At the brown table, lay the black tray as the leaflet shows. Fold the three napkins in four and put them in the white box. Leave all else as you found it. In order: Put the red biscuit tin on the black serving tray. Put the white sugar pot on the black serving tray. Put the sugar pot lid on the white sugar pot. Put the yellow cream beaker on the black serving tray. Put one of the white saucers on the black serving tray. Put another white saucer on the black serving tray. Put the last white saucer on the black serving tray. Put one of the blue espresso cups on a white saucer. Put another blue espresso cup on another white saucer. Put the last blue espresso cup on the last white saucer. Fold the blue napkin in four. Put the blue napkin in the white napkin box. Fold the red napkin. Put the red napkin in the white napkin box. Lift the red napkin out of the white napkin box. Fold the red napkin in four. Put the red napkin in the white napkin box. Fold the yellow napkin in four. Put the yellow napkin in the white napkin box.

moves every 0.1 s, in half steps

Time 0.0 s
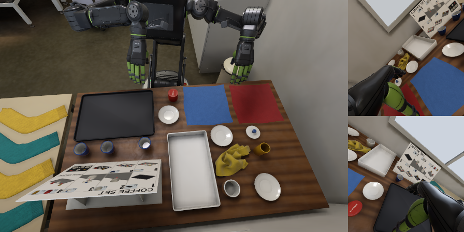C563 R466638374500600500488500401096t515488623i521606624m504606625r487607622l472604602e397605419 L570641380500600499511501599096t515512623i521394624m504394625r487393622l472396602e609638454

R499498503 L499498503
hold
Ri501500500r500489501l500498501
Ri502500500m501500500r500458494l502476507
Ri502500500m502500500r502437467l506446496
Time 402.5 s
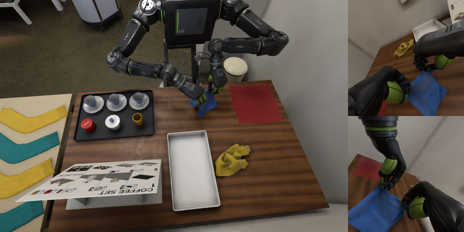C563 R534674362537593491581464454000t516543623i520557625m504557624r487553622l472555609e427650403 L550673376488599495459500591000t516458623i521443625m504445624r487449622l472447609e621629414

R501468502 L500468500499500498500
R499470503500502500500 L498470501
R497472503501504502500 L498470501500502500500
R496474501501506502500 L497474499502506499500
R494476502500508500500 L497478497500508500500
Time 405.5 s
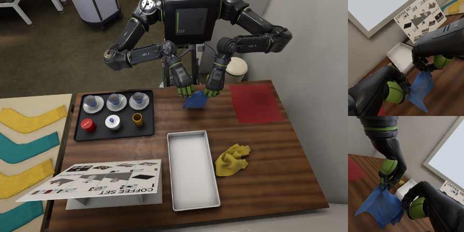C563 R519662362523593473538466414000t515543623i520557625m504557624r487553622l472555609e425647403 L540660364488599502521500598000t516458623i521443625m504445624r487449622l472447609e622625414

R501496502 L501494502
R501486502e500486500 L501484502e500482500
R501468502e498468501 L501470502e500466500
R499454503e498454501 L501456502e500454500
R499448503e499452498 L499448503e499452498
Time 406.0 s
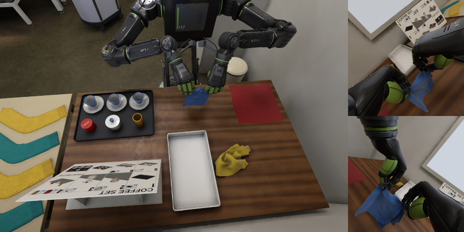C563 R519654362523593473538466414000t515543623i520557625m504557624r487553622l472555609e425640403 L540653364488599502521500598000t516458623i521443625m504445624r487449622l472447609e622618415

R501444502e503454497 L499444503e497454499
R501450502e501456497 L499450503e497456499
R501458502e500460500 L501458502e500460500
R499472503e497466503 L501472502e500466500
L501486502
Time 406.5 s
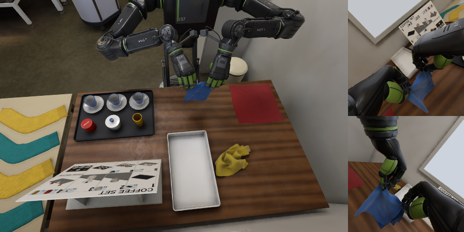C563 R519644362523593473538466414000t515543623i520557625m504557624r487553622l472555609e425629403 L540642364488599502521500598000t516458623i521443625m504445624r487449622l472447609e622606414

R501498502
R501498502
hold
hold
hold
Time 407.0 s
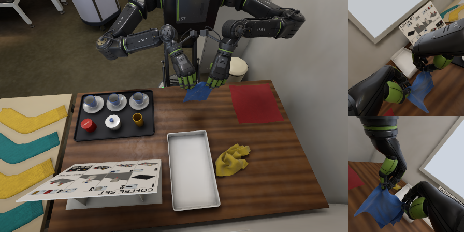C563 R519644362523593473538466414000t515543623i520557625m504557624r487553622l472555609e425628403 L540642364488599502521500598000t516458623i521443625m504445624r487449622l472447609e622606415

hold
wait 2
B505498500
B515495500
B526491500
B536488500
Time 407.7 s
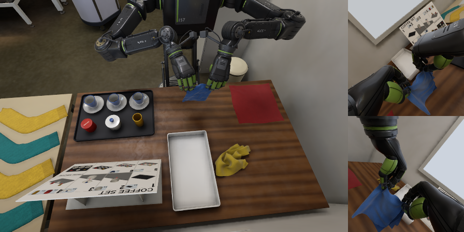C563 R518643357523593472538465414000t515543623i520557625m504557624r487553622l472555609e423628397 L539641359488599502521501598000t516458623i521443625m504445624r487449622l472447609e620606408

B544485501
B549483501
B551483501
B549484500
B546484500
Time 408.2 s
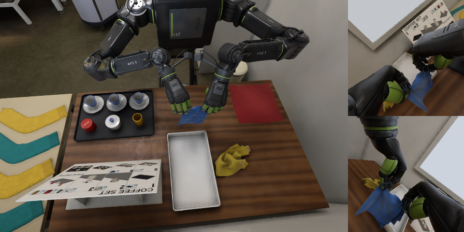C563 R511644328523594473538466414000t515543623i520557625m504557624r487553622l472555609e417628369 L532642330488599503521500598000t516458623i521443625m504445624r487449622l472447609e614606381

B540486500
B532489501
B522493501
B510497500
hold
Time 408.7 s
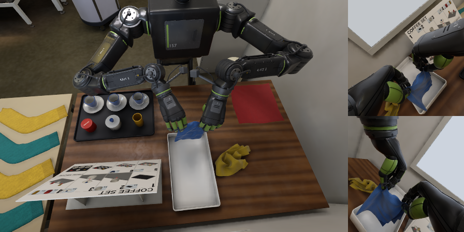C563 R508644312523593473538466414000t515543623i520557625m504557624r487553622l472555609e414628354 L529642314488599503521500598000t516458623i521443625m504445624r487449622l472447609e611606366

hold
hold
hold
hold
hold
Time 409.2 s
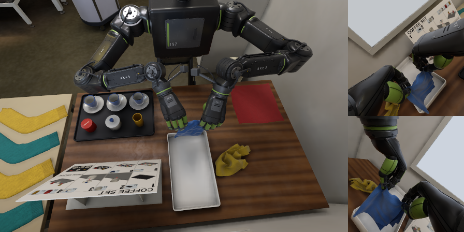C563 R508644313523593473538466414000t515543623i520557625m504557624r487553622l472555609e414628354 L529642315488599503521500598000t516458623i521443625m504445624r487449622l472447609e611606366

hold
hold
hold
hold
hold
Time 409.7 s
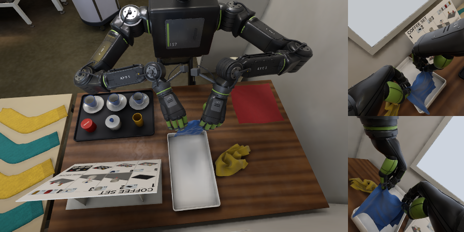C563 R508643313523593473538466414000t515543623i520557625m504557624r487553622l472555609e414628354 L529642315488599502521500598000t516458623i521443625m504445624r487449622l472447609e611606366

hold
hold
hold
hold
hold
